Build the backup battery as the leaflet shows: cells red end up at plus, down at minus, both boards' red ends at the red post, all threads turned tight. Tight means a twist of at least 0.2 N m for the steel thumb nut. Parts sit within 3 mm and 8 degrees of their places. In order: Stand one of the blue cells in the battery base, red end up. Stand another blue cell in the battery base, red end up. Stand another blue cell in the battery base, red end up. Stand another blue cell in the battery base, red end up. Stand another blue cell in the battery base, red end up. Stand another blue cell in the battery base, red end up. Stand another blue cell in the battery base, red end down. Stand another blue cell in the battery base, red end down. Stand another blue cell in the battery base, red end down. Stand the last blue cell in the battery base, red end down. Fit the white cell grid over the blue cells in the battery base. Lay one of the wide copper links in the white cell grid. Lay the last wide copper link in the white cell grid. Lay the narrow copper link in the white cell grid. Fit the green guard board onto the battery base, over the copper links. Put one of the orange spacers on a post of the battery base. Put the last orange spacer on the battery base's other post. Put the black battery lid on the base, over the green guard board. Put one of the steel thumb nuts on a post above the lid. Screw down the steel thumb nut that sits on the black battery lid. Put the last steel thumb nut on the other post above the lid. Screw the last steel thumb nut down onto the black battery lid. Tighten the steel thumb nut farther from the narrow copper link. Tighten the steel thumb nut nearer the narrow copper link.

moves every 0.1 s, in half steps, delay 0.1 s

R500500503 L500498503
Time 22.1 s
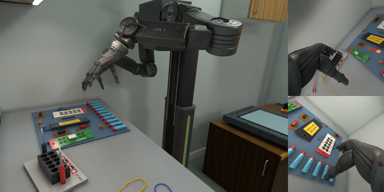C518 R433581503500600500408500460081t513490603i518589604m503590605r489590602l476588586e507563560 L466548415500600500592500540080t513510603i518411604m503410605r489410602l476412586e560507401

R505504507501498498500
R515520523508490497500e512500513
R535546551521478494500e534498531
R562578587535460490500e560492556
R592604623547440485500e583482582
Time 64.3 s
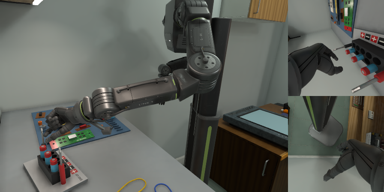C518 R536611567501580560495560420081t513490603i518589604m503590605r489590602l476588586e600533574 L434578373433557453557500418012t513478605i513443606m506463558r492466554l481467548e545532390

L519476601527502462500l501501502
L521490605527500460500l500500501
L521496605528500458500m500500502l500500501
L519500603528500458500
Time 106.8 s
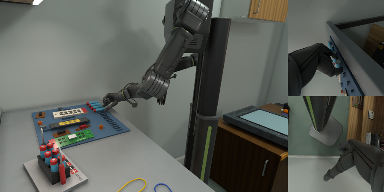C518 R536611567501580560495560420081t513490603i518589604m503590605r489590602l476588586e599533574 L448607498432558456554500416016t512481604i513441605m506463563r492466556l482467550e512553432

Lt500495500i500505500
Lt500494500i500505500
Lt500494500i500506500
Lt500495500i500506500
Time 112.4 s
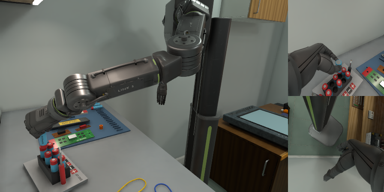C518 R536611567501580560495560420081t513490603i518589604m503590605r489590602l476588586e600533574 L430575373474582551591502542006t512474604i513448605m506463553r491464547l482465543e529519385

hold
L500504503501500498500
L500514503
L500532503
L503546503500500497500
L502546504
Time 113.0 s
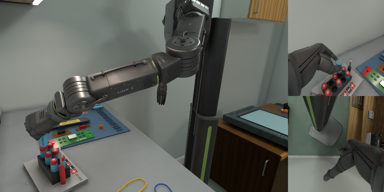C518 R536611567501580560495560420081t513490603i518589604m503590605r489590602l476588586e600533574 L430577373475582551591502542006t512474604i513448605m506463553r491464547l482465543e528521386

L502538501
L500526503
L502520501
L502516501
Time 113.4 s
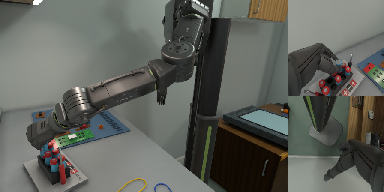C518 R535611567501580560495560420081t513490603i518589604m503590605r489590602l476588586e600533574 L430584373476582552591501542006t512474604i513448605m506463553r491464547l482465543e525525388

L502512501
hold
hold
hold
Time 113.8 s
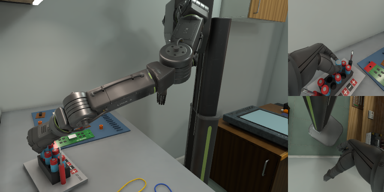C518 R535611567501580560495560420081t513490603i518589604m503590605r489590602l476588586e600533574 L430586373476582552591501542006t512474604i513448605m506463553r491464547l482465543e524526390

hold
L500508503t501493498i501506498
L502518501t499500500i500501500
L500524503t500501500i500499500
L502520501t500502500i500499500
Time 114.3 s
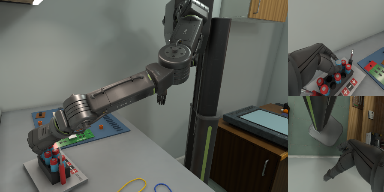C518 R536611567501580560495560420081t513490603i518589604m503590605r489590602l476588586e600533574 L430588373476582552591501542007t512475604i513448605m506463553r491464547l482465543e524527390

L502512504t501502500i500498500
L503500503t501503500i500497500
L502476501t500502500i500497500m500500502r500500501l500500501
L502450501t500501500m500500505r500503503l500502504
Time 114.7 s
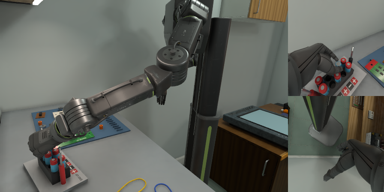C518 R535611567501580560495560420081t513490603i518589604m503590605r489590602l476588586e600533574 L430590373476582552591501542011t512478605i513445606m506463553r491464547l482465543e523528392

L501422511497502500500m500500506r500501505l500501503
L503410527494506498500m500500503r500501503l501502505e538438453
L506424555484516494500m500500502r500500502
L508446583477524490500m499500502r500499503
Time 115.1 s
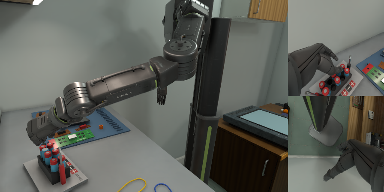C518 R535611567501580560495560420081t513490603i518589604m503590605r489590602l476588586e599533574 L430579375477584550591501541013t512478605i513443606m506463558r491466551l482467547e527523387

L509470603471530491500
L509484610468532491500r500500503l500500501
L509492613465534491500m500500502
L509496613465534491500l500500501
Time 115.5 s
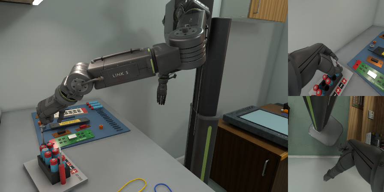C518 R536611567501580560495560420081t513490603i518589604m503590605r489590602l476588586e599533574 L431574390489592538597501526012t512478605i513443606m505463560r491466555l482467549e530514382

L510500614466534494500
L510502614464534496500m500500501
L510504614466532497500m500500501
L510506614464532499500
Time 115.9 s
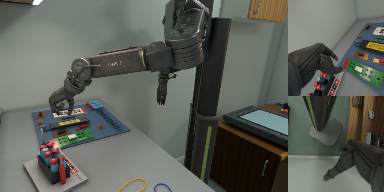C518 R536611567501580560495560420081t513490603i518589604m503590605r489590602l476588586e599533574 L433575407498598520600501507012t512478605i513443606m505463562r492466555l482467550e528514383

L512508613465532501500
L513512614465534501500
L512514613465532504500
L512518613465532507500
